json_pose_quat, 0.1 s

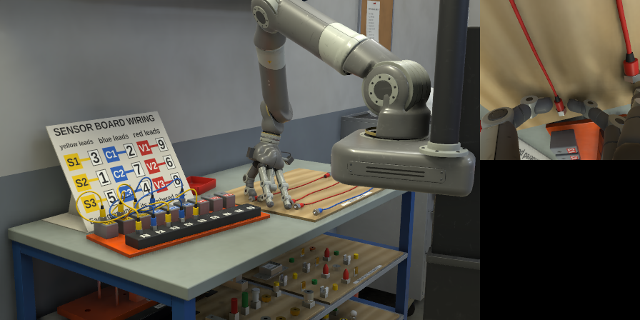R 508 -314 14, 14 22 -97, -79 61 2, 24, tips 0 -24 157, 30 126 156, 0 23 160, -30 124 158. Base. Camera -159 1385 506, 38 -90 -20, -92 -39 1
{"arm": {"position": [0.508, -0.314, 0.014], "rotation": [0.112, -0.434, 0.891, 0.066], "gripper": 0.024, "thumb": [0.000, -0.024, 0.157], "index": [0.030, 0.126, 0.156], "middle": [0.000, 0.023, 0.160], "ring": [-0.030, 0.124, 0.158]}, "base": [0.000, 0.000, 0.000]}

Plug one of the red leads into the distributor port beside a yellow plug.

{"arm": {"position": [0.508, -0.314, 0.011], "rotation": [0.112, -0.433, 0.892, 0.067], "gripper": 0.025, "thumb": [0.000, -0.025, 0.158], "index": [0.030, 0.125, 0.158], "middle": [0.000, 0.023, 0.161], "ring": [-0.030, 0.126, 0.156]}}
